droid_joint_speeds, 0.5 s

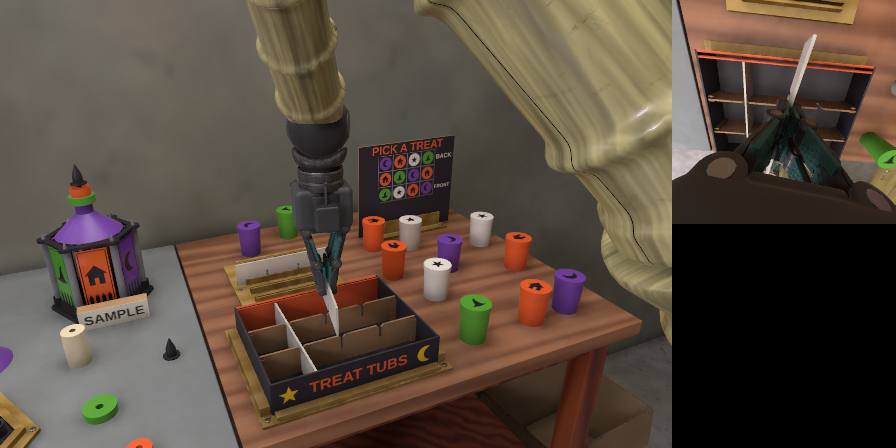R joints 140 -8 -50 123 50 -48 -18, 507 -523 915, -2 2 -100, -88 -48 1, 2. Torso joints 535. Base. Camera 288 124 1302, 27 -87 -40, -96 -29 -1

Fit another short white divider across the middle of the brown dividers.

[0.11, 0.03, 0.11, 0.12, -0.06, 0.15, -0.33, 1.00, 0.000, 0.000, 0.000, 0.000]
